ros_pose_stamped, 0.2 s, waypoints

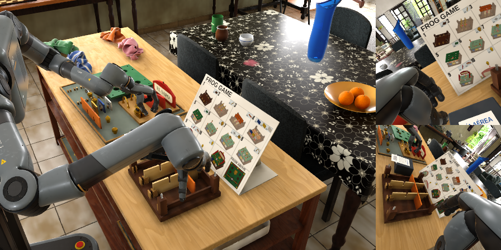R 536 -427 282, -1 1 -100, 56 83 0, 96, tips 17 -13 122, 29 106 123, 6 107 125, -18 107 121. L 540 139 153, 12 -13 -98, -96 -28 -8, 17, tips 16 -30 123, 25 -64 124, 6 -63 125, -13 -40 67. Base. Camera 326 -1125 983, 23 78 -58, 96 -29 -1
right_pose: {position: {x: 0.5364, y: -0.4270, z: 0.2825}, orientation: {x: -0.290, y: -0.957, z: -0.002, w: 0.006}}
right_gripper: {position: 0.0960}
right_thumb: {thumb_x: 0.0169, thumb_y: -0.0127, thumb_z: 0.1219}
right_index: {index_x: 0.0291, index_y: 0.1060, index_z: 0.1235}
right_middle: {middle_x: 0.0056, middle_y: 0.1070, middle_z: 0.1246}
right_ring: {ring_x: -0.0180, ring_y: 0.1069, ring_z: 0.1211}
left_pose: {position: {x: 0.5402, y: 0.1392, z: 0.1527}, orientation: {x: 0.795, y: -0.600, z: 0.086, w: 0.016}}
left_gripper: {position: 0.0174}
left_thumb: {thumb_x: 0.0164, thumb_y: -0.0296, thumb_z: 0.1234}
left_index: {index_x: 0.0250, index_y: -0.0636, index_z: 0.1242}
left_middle: {middle_x: 0.0056, middle_y: -0.0632, middle_z: 0.1245}
left_ring: {ring_x: -0.0131, ring_y: -0.0403, ring_z: 0.0666}
base: {forward: 0.0000, left: 0.0000, turn_left: 0.000}

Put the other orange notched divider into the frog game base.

right_pose: {position: {x: 0.5363, y: -0.4271, z: 0.2824}, orientation: {x: -0.290, y: -0.957, z: -0.002, w: 0.006}}
right_thumb: {thumb_x: 0.0168, thumb_y: -0.0127, thumb_z: 0.1219}
right_index: {index_x: 0.0291, index_y: 0.1059, index_z: 0.1235}
right_ring: {ring_x: -0.0180, ring_y: 0.1068, ring_z: 0.1211}
left_pose: {position: {x: 0.5080, y: 0.1808, z: 0.1524}, orientation: {x: 0.798, y: -0.598, z: 0.075, w: 0.006}}
left_thumb: {thumb_x: 0.0164, thumb_y: -0.0299, thumb_z: 0.1234}
left_index: {index_x: 0.0250, index_y: -0.0637, index_z: 0.1242}
left_middle: {middle_x: 0.0056, middle_y: -0.0629, middle_z: 0.1245}
left_ring: {ring_x: -0.0133, ring_y: -0.0403, ring_z: 0.0659}
base: {forward: -0.0001, left: 0.0000, turn_left: 0.000}
